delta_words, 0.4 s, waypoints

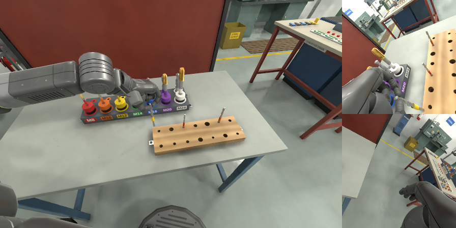R 556 174 138, 0 100 0, 18 0 98, 96, tips 15 -12 123, 21 106 124, 4 106 125, -13 107 122, -28 104 102. L -76 363 353, 5 100 6, -67 7 -74, 0, tips 17 -35 106, 20 -55 108, 7 -45 63, -10 -42 56, -22 -41 51. Base. Head 11 46. Camera 528, -1 75 66, 100 1 0

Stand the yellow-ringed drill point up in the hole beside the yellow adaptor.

R left 1 tipaway 0 L left 81 up 21 away 44 ccw 14t501491496i500509495m500500500r500500500l500500500 B500500500
